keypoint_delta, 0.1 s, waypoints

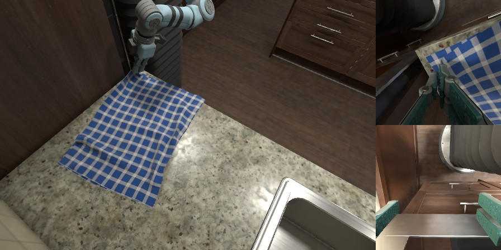R -544 651 1009, 0 100 0, 82 0 -57, 120. L -171 558 605, -31 95 8, 52 24 -82, 2. Camera 1527, 3 85 53, 100 -3 0

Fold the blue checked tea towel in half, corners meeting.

R500500500 L496530525501499511497498494
